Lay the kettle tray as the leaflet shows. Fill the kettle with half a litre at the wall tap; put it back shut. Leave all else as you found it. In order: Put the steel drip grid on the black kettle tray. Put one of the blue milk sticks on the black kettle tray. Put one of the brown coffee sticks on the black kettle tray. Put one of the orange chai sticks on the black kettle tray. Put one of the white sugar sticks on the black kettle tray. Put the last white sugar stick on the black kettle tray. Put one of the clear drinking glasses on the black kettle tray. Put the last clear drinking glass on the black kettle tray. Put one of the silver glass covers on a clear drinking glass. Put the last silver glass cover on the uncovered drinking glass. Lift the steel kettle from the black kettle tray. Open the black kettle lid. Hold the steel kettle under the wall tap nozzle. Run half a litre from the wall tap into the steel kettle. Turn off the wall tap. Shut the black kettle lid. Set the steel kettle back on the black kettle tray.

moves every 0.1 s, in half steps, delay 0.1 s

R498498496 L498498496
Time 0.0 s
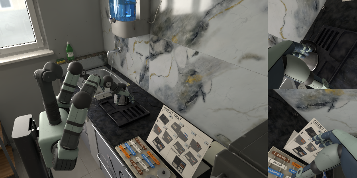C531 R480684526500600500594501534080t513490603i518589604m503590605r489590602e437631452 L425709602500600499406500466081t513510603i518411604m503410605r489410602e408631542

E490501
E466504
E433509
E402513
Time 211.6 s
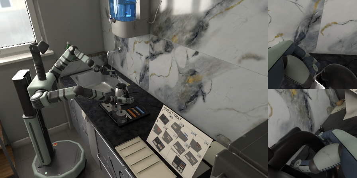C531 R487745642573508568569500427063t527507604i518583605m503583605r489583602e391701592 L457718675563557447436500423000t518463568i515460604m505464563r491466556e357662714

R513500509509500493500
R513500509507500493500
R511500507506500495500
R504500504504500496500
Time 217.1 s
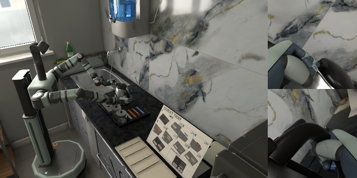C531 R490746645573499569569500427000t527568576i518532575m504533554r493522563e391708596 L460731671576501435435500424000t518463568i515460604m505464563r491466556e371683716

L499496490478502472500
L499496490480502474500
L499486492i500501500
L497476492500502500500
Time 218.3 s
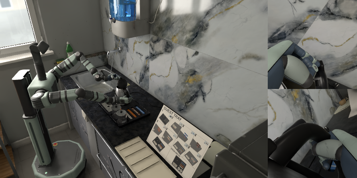C531 R490746645573499569569499427000t527568575i518532572m504533554r493522563e391708596 L466710660576506435435500424000t518463568i514459605m505464563r491466556e367678717

L520474454
L520482458502500502500
L517488465
L512492473
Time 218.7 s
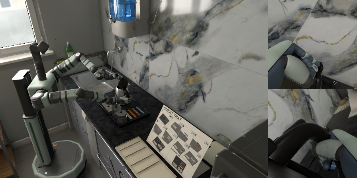C531 R490746645573499569569500427000t527568575i518532572m504533554r493522563e391708596 L470707653576509435435500424000t518463568i514459605m505464563r491466556e371678710

hold
hold
L489500513
L480500528502500500500
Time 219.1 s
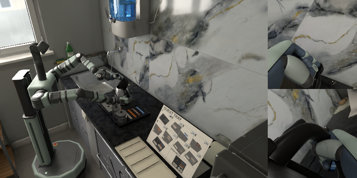C531 R490746645573499569569500427000t527568575i518532572m504533554r493522563e391708596 L470707653576509435435500424000t518463568i514459605m505464563r491466556e371678709

L472490546507500507500
L465478557511500513500
L458476567515500517500
L456484569515500517500
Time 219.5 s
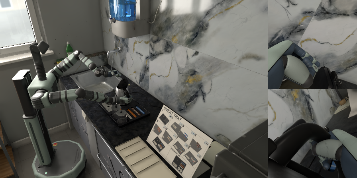C531 R490746645573499569569499427000t527568575i518532572m504533554r493522563e391708596 L464704664574520436435500424000t518463568i514459605m505464563r491466556e363673719

L470492544509500511500
hold
hold
L500500496
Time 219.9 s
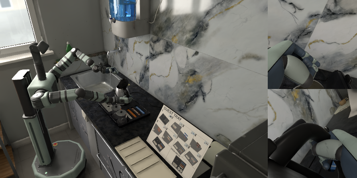C531 R490746645573499569569500427000t527568575i518532572m504533554r493522563e391709596 L460704670573526437435500424000t518463568i514459605m505464563r491466556e359671724

hold
L496496500
R496492498 L494488505499498506500
R496488498502500502500 L491480513501494512500
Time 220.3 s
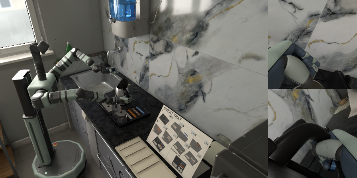C531 R490745645573500569569500427000t527568575i518532572m504533554r493522563e391708596 L460703671573527437435499424000t518463568i514459605m505464563r491466556e358671724

R496482498 L486468521502490518500
R498476496502500502500i499496489m500501499 L482460525502486522500
R499470494504500502500m501502499 L482460527502486524500
R499464494m501502498 L482460525502486524500
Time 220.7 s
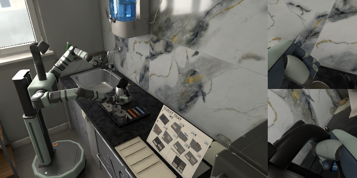C531 R490742645573499568568500427000t527568575i518533570m504533554r493522564e391706595 L457696677573540444443490418000t518463568i514459605m505464563r491466556e354664721

R496464500504500504500i498497490m501503498 L486468521500488520500
R494460499i498497489m500504497 L489476515501492516500
R478470496504506504500 L491486507
R458484492504512504500
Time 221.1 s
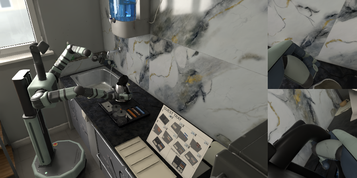C531 R489735644574499567567501426000t527568575i518533568m505533554r493523564e390700593 L456692681571549449450484415000t518463568i514459605m505464563r491466556e352661718

R447492491504514504500
R443492489502514504500 L496498500500498500500
R441492491502516504500 L498498498
R443492491502516504500
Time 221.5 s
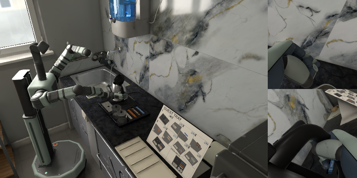C531 R476734642582500557557502418000t527568575i518533568m505533554r493523564e391698588 L456692681571549450451484415000t518463568i514459605m505464563r491466556e352660718

R449494492504514502500 L496498498
R458496492504512502500
R474496496
hold
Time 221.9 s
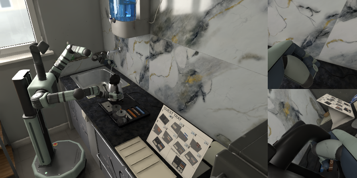C531 R469734641586500552552502414000t527568575i518533568m505534554r493523564e392702584 L456692681571549450451484415000t518463568i514459605m505464563r491466556e352660718

hold
hold
hold
hold
R496496498 L496496496
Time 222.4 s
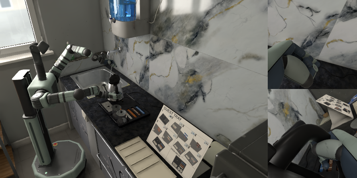C531 R469734641586500552552502414000t527568575i518533568m505534554r493523564e392702584 L456692681571549450451484415000t518463568i514459605m505464563r491466556e352660718

hold
hold
hold
B499503503
B495513513
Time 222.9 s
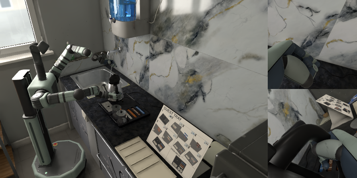C531 R469734641586500552552502414000t527568575i518533568m505534554r493523564e392703585 L456692681571549450451484414000t518463568i514459605m505464563r491466556e352660718

L494498501 B489527527
B484540540
B481548549
R490494511504502503500 B480549550
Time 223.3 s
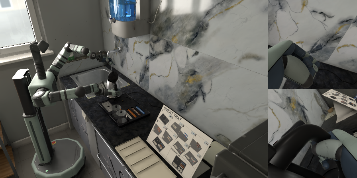C531 R462734668580500560560502420000t527568575i518533568m505534554r493523565e388702610 L444692707576549457459484410000t518463568i514459605m505464563r491466556e334660739

B482545545
B486535535
B492520520
B497509509
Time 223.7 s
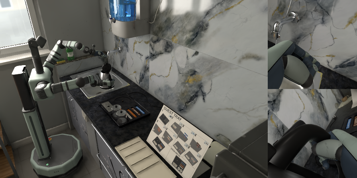C531 R445734709573500569569502427000t527568575i518533568m505534554r493523565e383703635 L422691745581548466470484406000t518463568i514459605m505464563r491466556e315660756

B499511511
B499524523
B498538536
R483490524 B496548545
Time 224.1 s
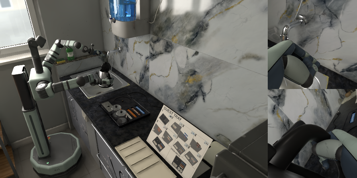C531 R442735718569499572572504431000t527568575i518533568m505534554r493523565e380703651 L419692753582550471475485404000t518463568i514459605m505464563r491466556e305660768

B495552548
B496549545
B497541538
B498529527
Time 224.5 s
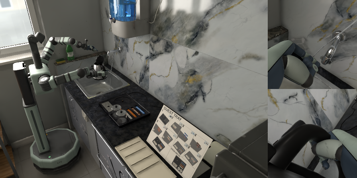C531 R419734769558500582582502442000t527568575i518533568m505534554r493523565e372703684 L390692800586548483490484402000t518463568i514459605m505464563r491466556e281660790

B499513513
hold
hold
hold
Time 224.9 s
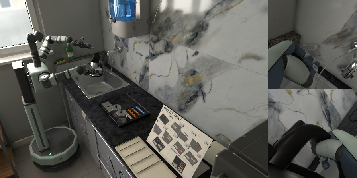C531 R417734773556499583583503444000t527568575i518533568m505534554r493523565e371703689 L387692803586549485492484402000t518463568i514459605m505464563r491466556e278660792

hold
hold
hold
hold
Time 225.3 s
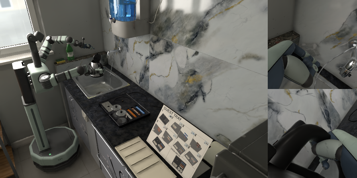C531 R416734774556500583583503444000t527568575i518533568m505534554r493523565e370703689 L386692804586549485492484402000t518463568i514459605m505464563r491466556e277660793

hold
hold
Lt500500509i499490502m500500505
Lt498510528i500473504m499496522
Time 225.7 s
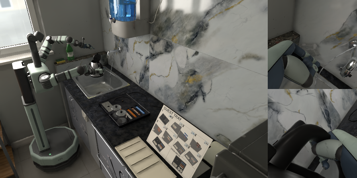C531 R416734774556500583583503444000t527568575i518533568m505534554r493523565e370703689 L387692804586549485492484402000t518463570i514458605m505464564r491466556e277660793

L497498498t496532535i501461501m499476537
Lt496543526i503465498m500456535
Lt497538510i503476496m501456520
Lt499522499i502487497m501470505
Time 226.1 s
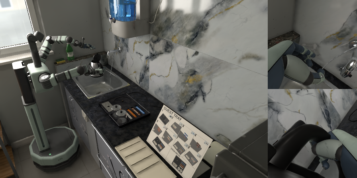C531 R416734774556499583583503444000t527568575i518533568m505534554r493523565e370703689 L386692804586549485492484402067t513501605i516416606m504427605r491466556e277660793

Li504495499m501484501
Lm500492500
Lm500496500
L499498497t500495501m500501500
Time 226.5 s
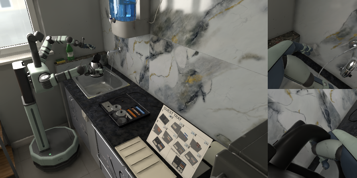C531 R416734774556499583583503444000t527568575i518533568m505534554r493523565e370703689 L386692804586549485492484402081t513510603i520411604m505411605r491466556e277660793

R513500498502504504500 L512508500t500491501i500504501m500505500
R533508499502508504500 L527522505t500488501i500507501m500508500
R548514501502510504500 L548536509500502500500t499493501i500510501m500510500
R556514500502512504500 L562546513t499494500i500510500m500511500
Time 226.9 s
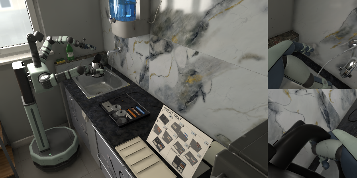C531 R421736774559499581581503441000t527568575i518533568m505534554r493523565e369704692 L391695805586549485492484402071t513500604i520417606m505417605r491466556e283663792

R556514500502512504500 L566550513501502498500t500495500i500501500m500501500
R554514499502512504500 L563546511501504498500t501480499i499505501m500506500r500500498
R548512498502512504500 L550538510t500499500i500501500m500502500r500500499
R539510497502510504500 L535526507t500502500m500504500
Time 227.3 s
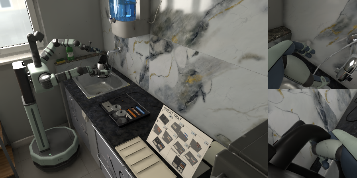C531 R434740775566499575575503434000t527568575i518533568m505534554r493523565e366710698 L406706808586549483489484402052t513488605i520424606m505424605r491466555e295671790

R523504497 L518514501r500500501
L504504498501500498500i500502500
Lt501487499i500504500m500506499r500500499
L495496497t500501500i500499500m500501500r501500500
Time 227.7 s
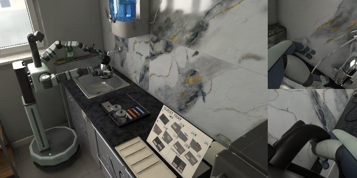C531 R439742775568499573573504432000t527568575i518533568m505534554r493523565e364712700 L410709809586548483489484402055t513494605i520426606m505427605r491466555e297673790

Li500500499m500499500
Lr500500501
R503494499 L505502499i500501500
R510494503 L525514501t500501500
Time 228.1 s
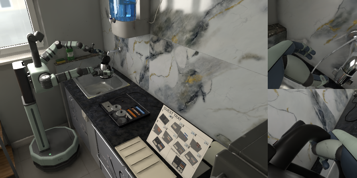C531 R439742775568499573573504432000t527568575i518533568m505534554r493523565e364712700 L410709809586548483489484402054t513494605i520426605m505427605r492466555e298673789

R517494507502502504500 L541520505
R520496509 L540518507
R515494506 L529510506
R503492499503500502500
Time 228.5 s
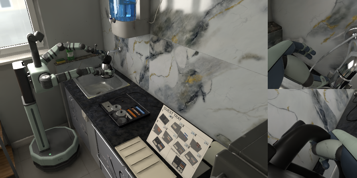C531 R444742777569499573573504431000t527568575i518533568m505534554r493523565e361716704 L419714811586548483489484402055t513495605i520427606m505427605r492466556e306679785

R495492497 L498496496
hold
hold
hold
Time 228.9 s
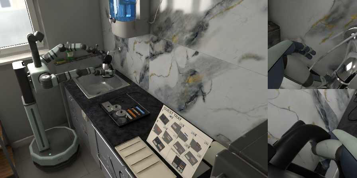C531 R443741778569498573573504431000t527568575i518533568m505534554r493523565e360717704 L419713811586548483489484402055t513495605i520427606m505427605r492466556e307680784

L497500498
L497500498
R494494494
hold
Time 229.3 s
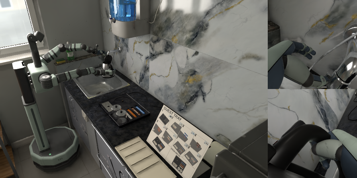C531 R443741778569498573573504431000t527568575i518533568m505534554r493523565e360717704 L419714811586548483489484402055t513495605i520427606m505427605r492466556e307680785

hold
hold
hold
hold
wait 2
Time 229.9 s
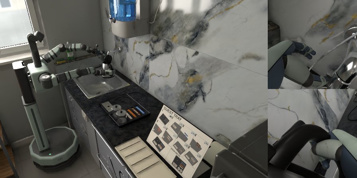C531 R443741777569498573573504431000t527568575i518533568m505534554r493523565e360717704 L419714811586548483489484402055t513495605i520427606m505427605r492466556e307680785

L500498500
L504498500498500499500
L506500501
L508500502
L511502502
